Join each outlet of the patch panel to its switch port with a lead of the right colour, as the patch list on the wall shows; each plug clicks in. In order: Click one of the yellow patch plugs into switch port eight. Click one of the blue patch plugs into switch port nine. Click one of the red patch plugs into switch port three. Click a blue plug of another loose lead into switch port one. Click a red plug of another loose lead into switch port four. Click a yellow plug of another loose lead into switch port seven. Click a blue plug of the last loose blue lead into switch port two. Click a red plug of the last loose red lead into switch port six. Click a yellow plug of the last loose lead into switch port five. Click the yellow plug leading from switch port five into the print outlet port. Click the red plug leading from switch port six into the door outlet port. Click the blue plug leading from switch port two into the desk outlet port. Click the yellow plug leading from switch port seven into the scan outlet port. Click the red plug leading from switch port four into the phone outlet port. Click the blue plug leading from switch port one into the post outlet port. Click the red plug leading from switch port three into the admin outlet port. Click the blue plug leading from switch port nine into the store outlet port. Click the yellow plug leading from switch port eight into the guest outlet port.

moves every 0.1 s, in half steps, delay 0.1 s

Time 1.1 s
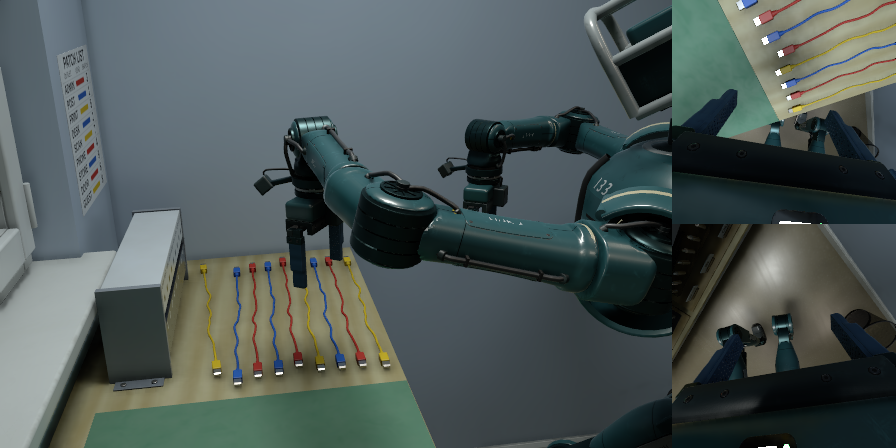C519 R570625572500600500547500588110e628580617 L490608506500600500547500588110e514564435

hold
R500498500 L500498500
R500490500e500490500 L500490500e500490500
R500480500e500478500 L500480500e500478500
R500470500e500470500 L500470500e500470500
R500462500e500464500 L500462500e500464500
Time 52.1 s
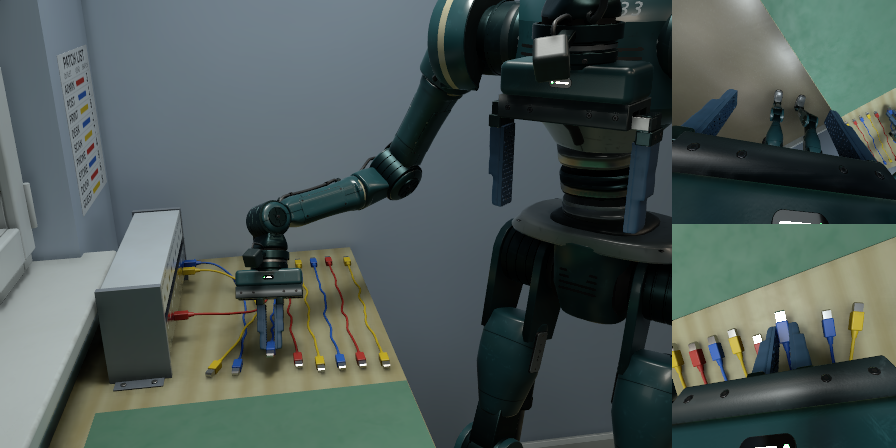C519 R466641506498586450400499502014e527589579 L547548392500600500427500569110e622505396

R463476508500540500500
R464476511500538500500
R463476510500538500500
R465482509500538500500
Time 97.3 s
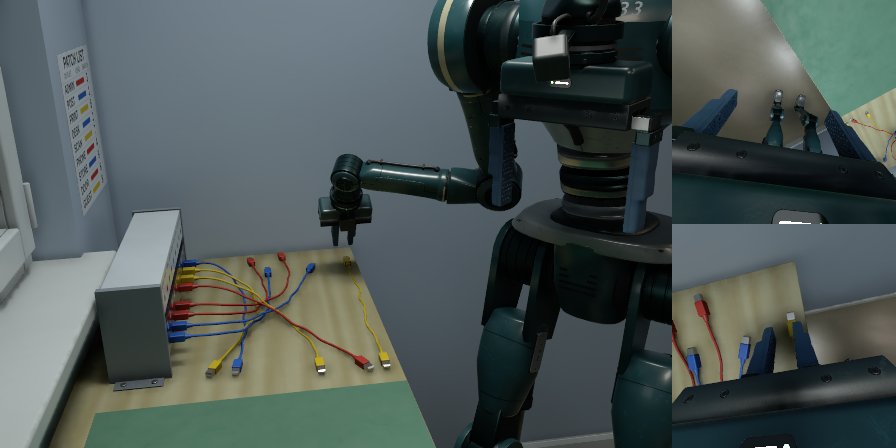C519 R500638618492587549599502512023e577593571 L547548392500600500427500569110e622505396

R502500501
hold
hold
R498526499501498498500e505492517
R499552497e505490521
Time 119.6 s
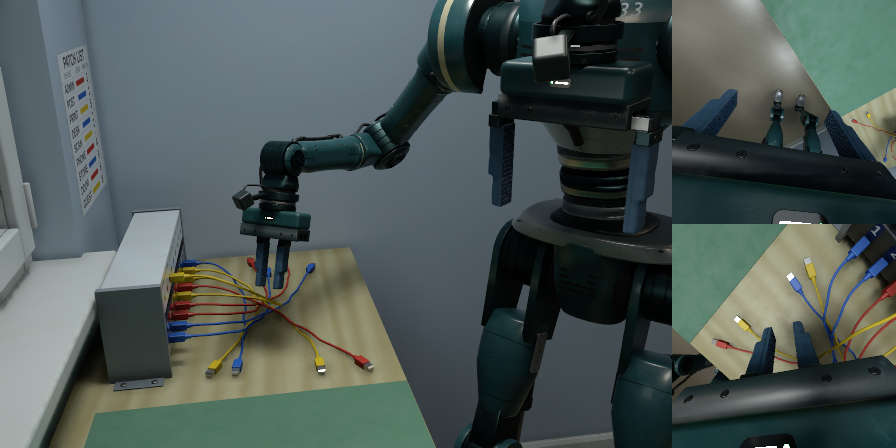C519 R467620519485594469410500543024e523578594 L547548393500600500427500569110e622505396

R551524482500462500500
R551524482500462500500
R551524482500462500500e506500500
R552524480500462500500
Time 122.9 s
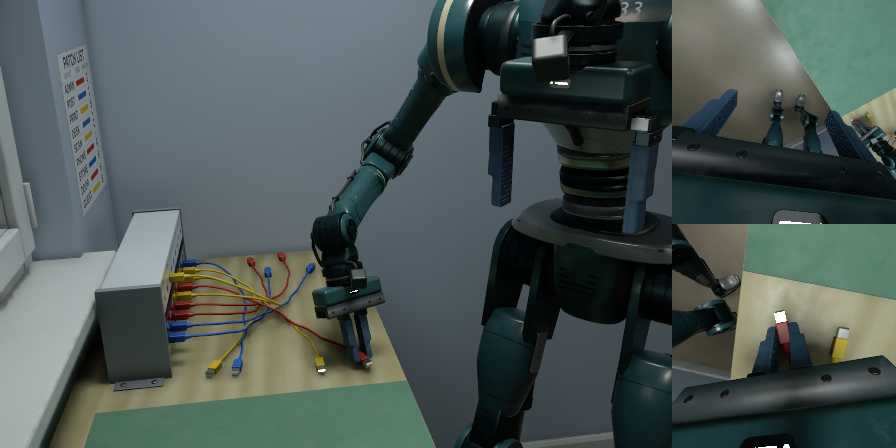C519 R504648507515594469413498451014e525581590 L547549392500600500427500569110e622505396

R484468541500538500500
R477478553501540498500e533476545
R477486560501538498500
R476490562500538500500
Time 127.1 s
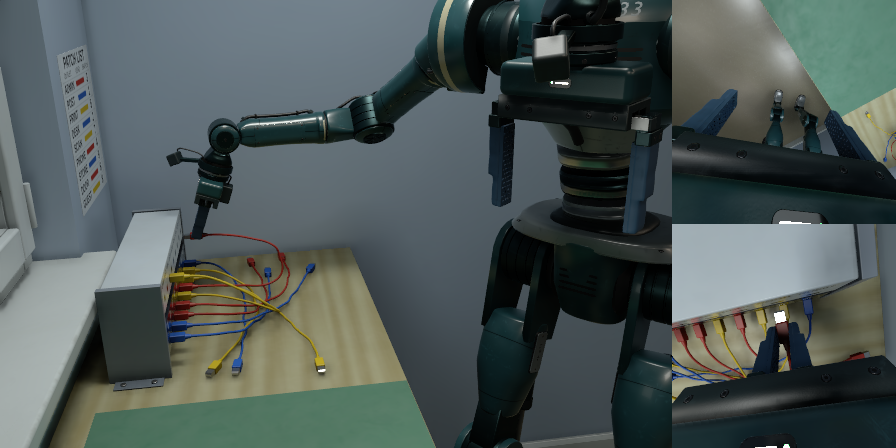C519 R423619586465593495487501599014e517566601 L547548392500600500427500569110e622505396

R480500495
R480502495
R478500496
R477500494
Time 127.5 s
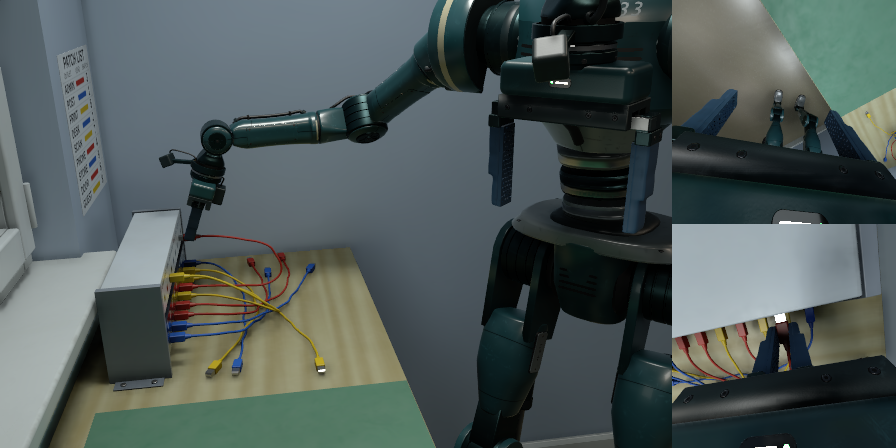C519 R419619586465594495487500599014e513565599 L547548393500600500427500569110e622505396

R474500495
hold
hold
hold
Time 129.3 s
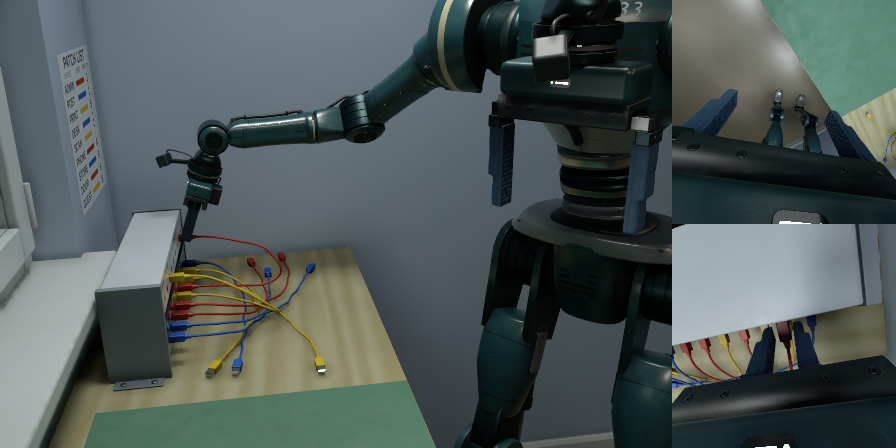C519 R418618586465593495488501599024e513565599 L547548392500600500427500569110e622505396

R545476516502528501500
R548492519501536498500
R546496520500538500500
R546496520500536500500
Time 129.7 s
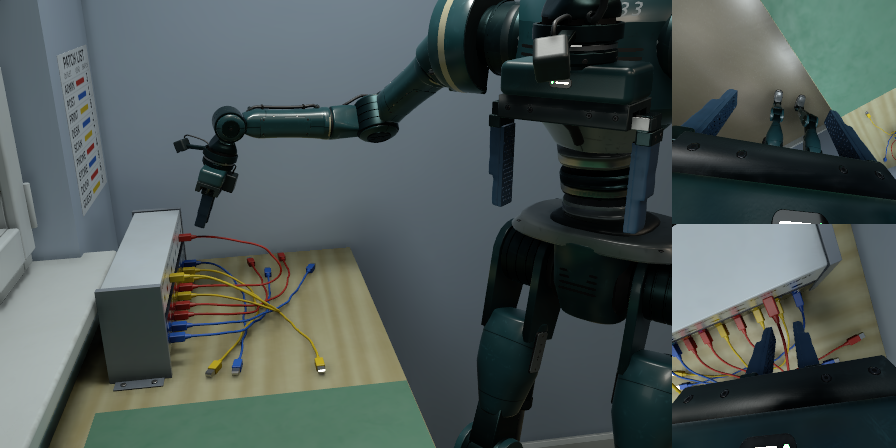C519 R427613589464593502507501600024e521566604 L547548392500600500427500569110e622505396

R548498521500536500500
R548498521500538500500e535512508
R548498521501538498500
R548498521501538498500
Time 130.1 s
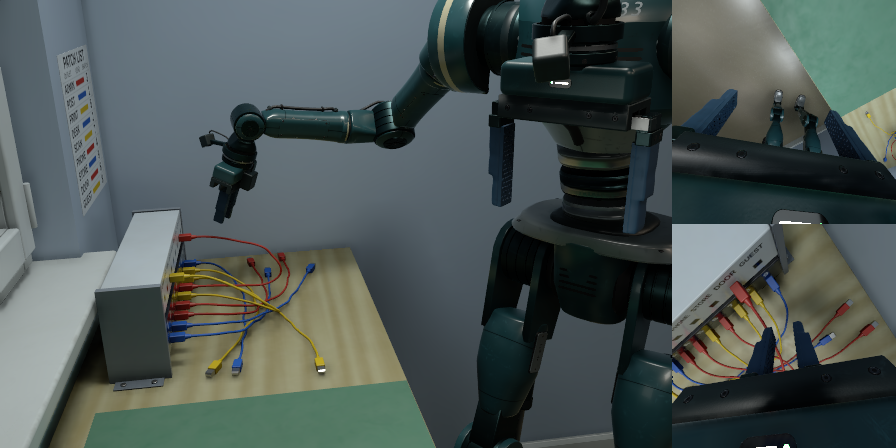C519 R437612593466593511534501594024e529570605 L547549392500600500427500569110e622505396

R548498519500536500500
R548498519500536500500
R548498519500538500500
R548500519500538500500
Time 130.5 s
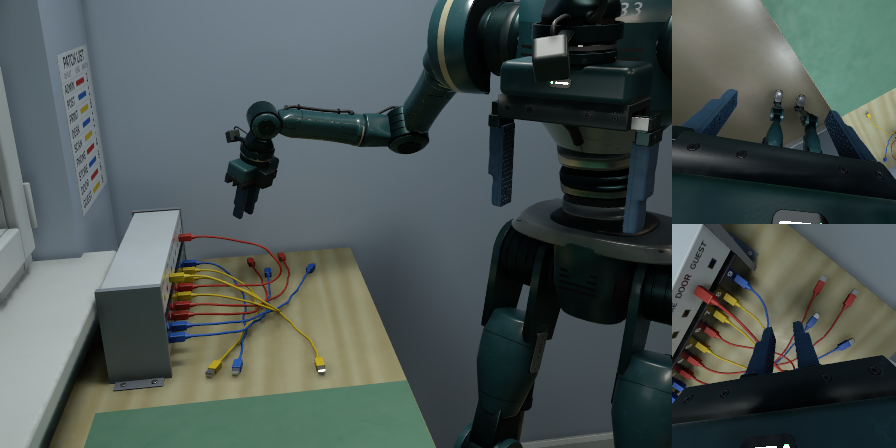C519 R447612597470594519555501583024e537573605 L547548392500600500427500569110e622505396

R546504518501536498500
R545508518501536498500
R542514515500536500500
R540522514500536500500
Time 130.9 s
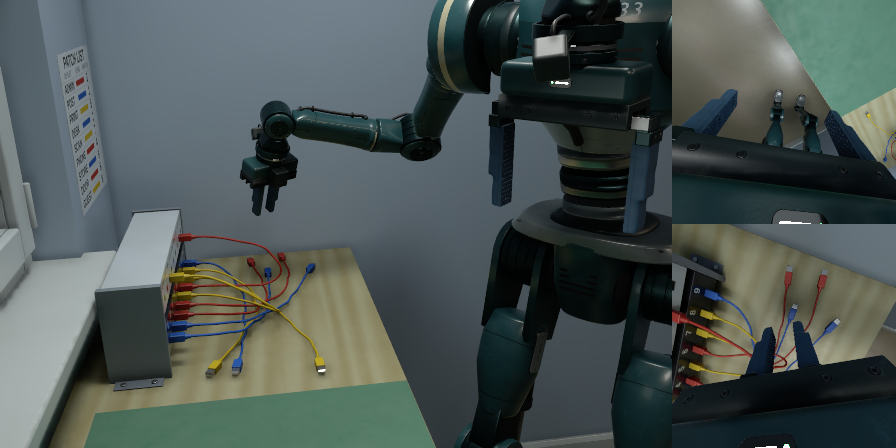C519 R458612602478594527578501562024e543577603 L547548392500600500427500569110e622505396

R535530515500536500500e518514485
R531538513500538500500e516516484
R530540513500538500500
R532542511501536498500
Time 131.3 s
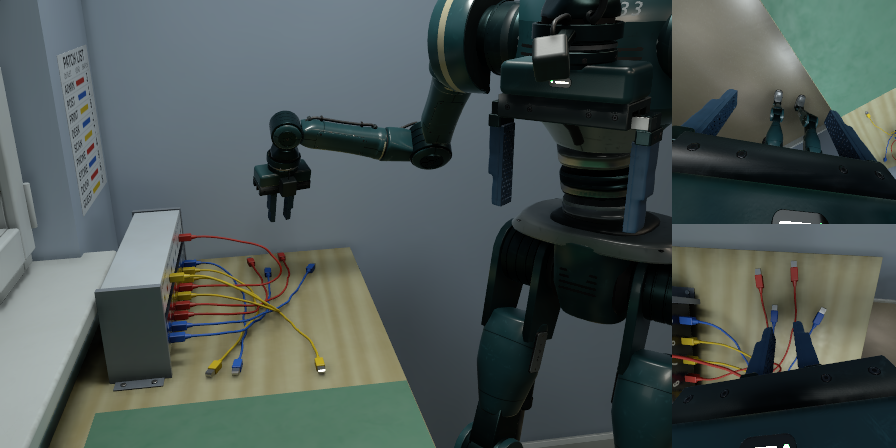C519 R466619605485594531592502538024e547581600 L547548393500600500427500569110e622505396

R532540511500536500500
R530540513500536500500
R530540513500536500500
R530540511500536500500
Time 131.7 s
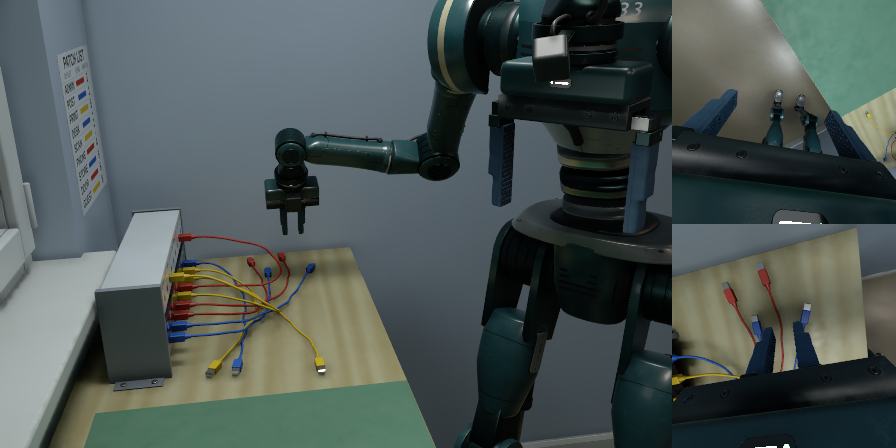C519 R472628608495594534599501511024e550585595 L547548392500600500427500569110e622505396

R530540511500536500500
R526534509500532500500
R519526507500524500500
R511516504500514500500
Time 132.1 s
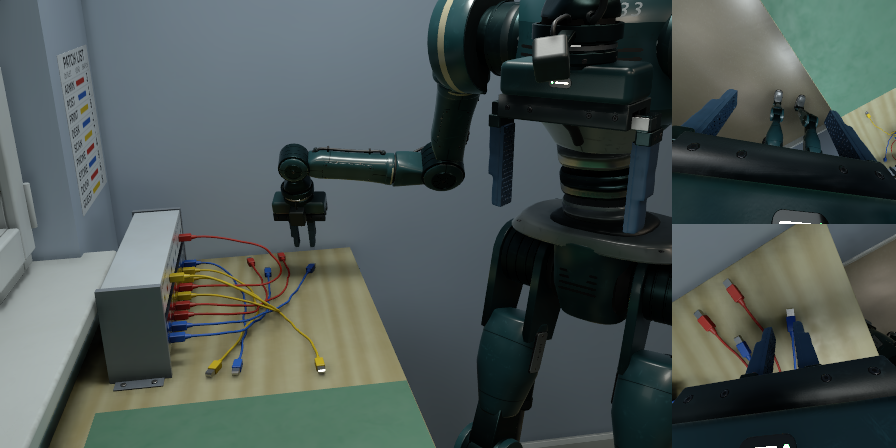C519 R478635610503594534599501488024e552589590 L547548392500600500427500569110e622505396

R506506502
hold
hold
R499526497500504500500e496500499
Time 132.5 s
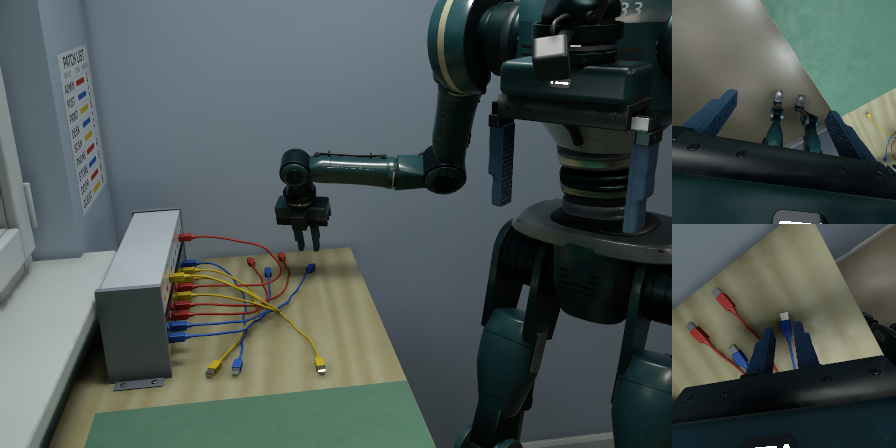C519 R480638611506594533598501479024e553590588 L547548392500600500427500569110e622505396

R499552496500506500500
R499556497500504500500
R501544498500502500500
R500528500
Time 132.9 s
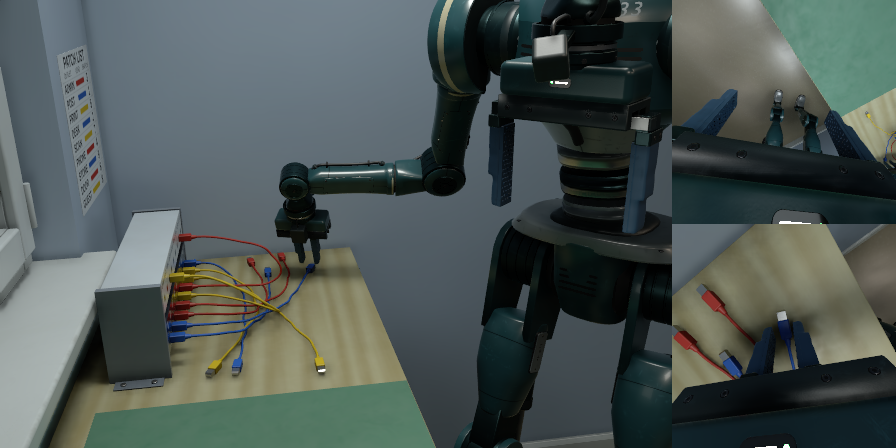C519 R480645610507594533597501476024e552590587 L547548393500600500427500569110e622505396

R501514498
hold
R500502500
R500500500500500500476
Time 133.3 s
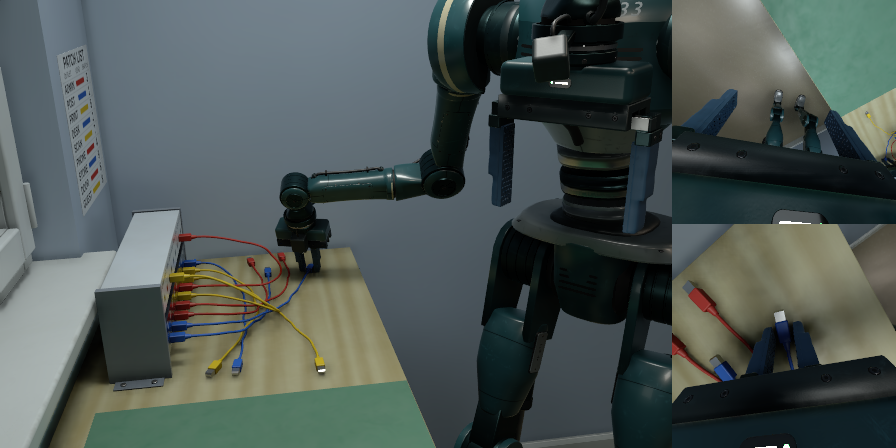C519 R480650610507594533597501475024e551591586 L547548392500600500427500569110e622505396

R500500500
hold
hold
hold
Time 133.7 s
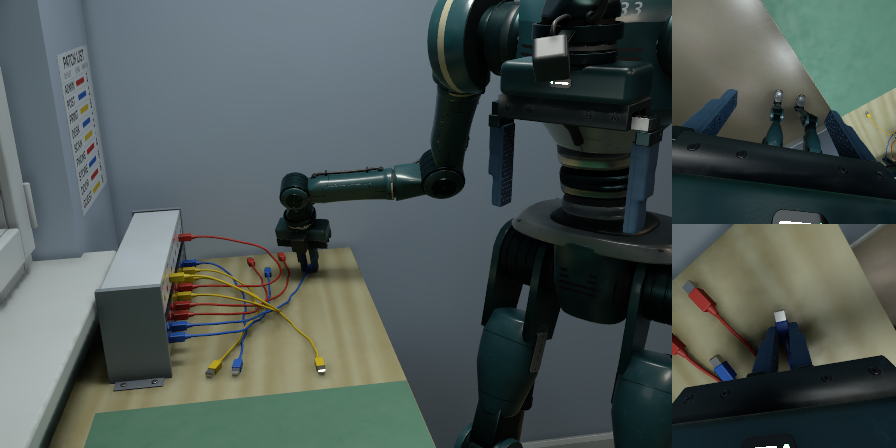C519 R480650610507594533597501475014e551591586 L547548392500600500427500569110e622505396

hold
R501476498500488500500
R501454492500476500500
R502452471498466499500
R503462448498462499500
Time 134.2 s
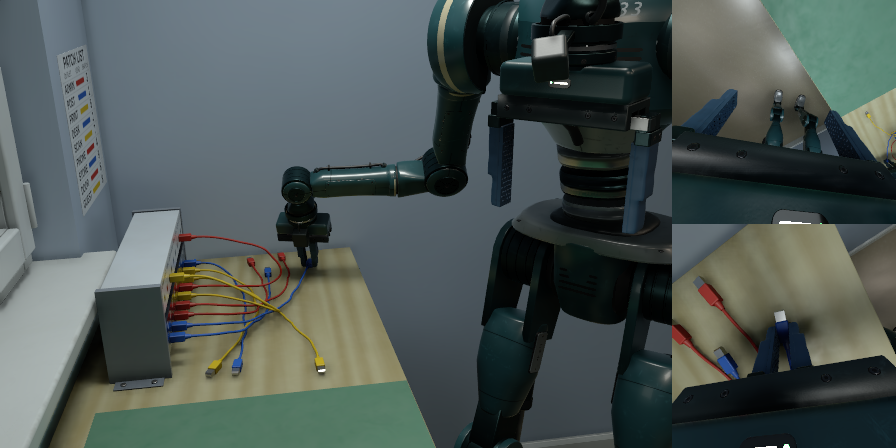C519 R480646609504594534599501484014e554590587 L547548393500600500427500569110e622505396

R506470434500462500500
R506474430500462500500e522492510
R501476430498460499500
R498474434498460499500
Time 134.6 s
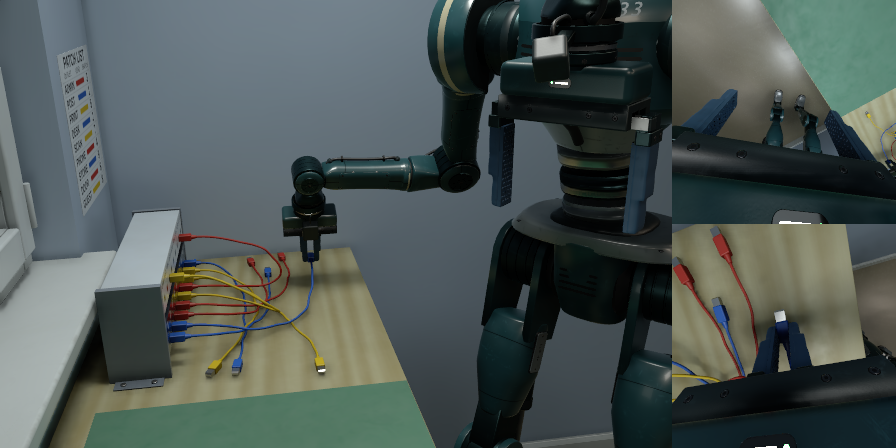C519 R481639598496594534600501509014e559589589 L547548392500600500427500569110e622505396

R490472437500462500500
R483468439500462500500
R473466444500462500500
R465464448500460500500
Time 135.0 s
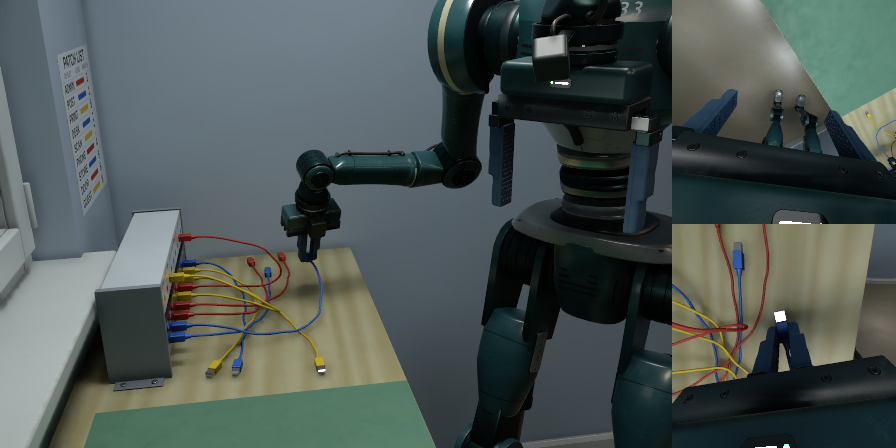C519 R480632582485594531591501541014e559588591 L547548392500600500427500569110e622505396

R461462448498460499500e454490516
R458460449498462499500e448488516
R458460451500462500500
R458460449500460500500
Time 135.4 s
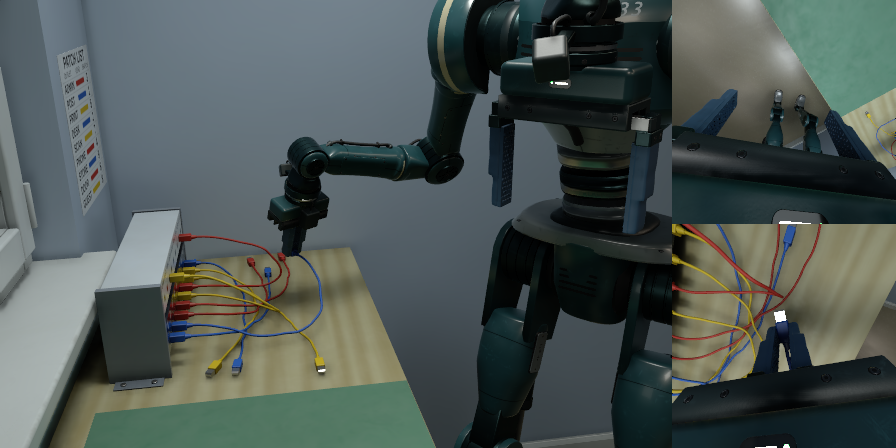C519 R473625572478594526577501563014e549586594 L547549392500600500427500569110e622505396

R456462451499460502500
R453468454498462499500
R448474456498462499500
R444482459500460500500
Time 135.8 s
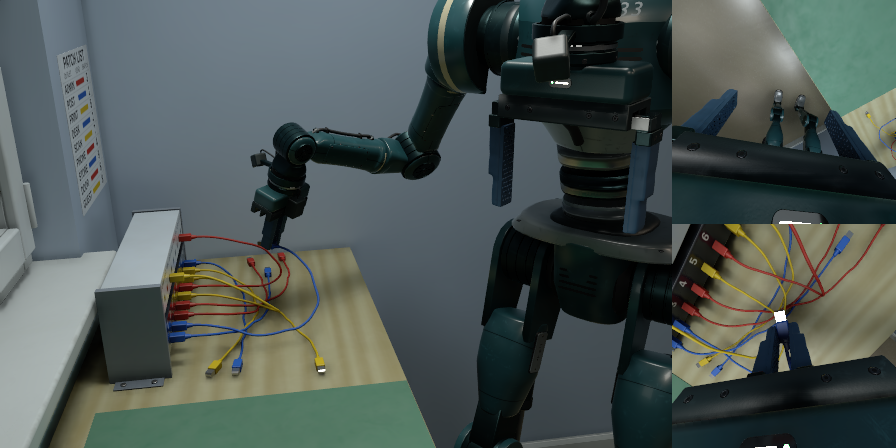C519 R462616560471594518553501585014e537583595 L547548392500600500427500569110e622505396

R438490465499460502500
R433496468499460502500
R430498469500460500500e444474495
R430502469500460500500e445472493
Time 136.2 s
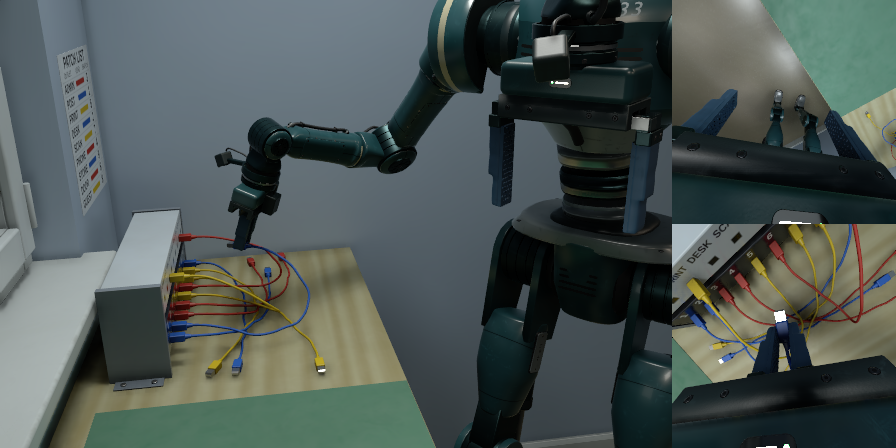C519 R449613552466594508526501597014e525579594 L547548392500600500427500569110e622505396

R435512473497462501500
R442522478497464501500
R455526484500470500500
R469524491500478500500
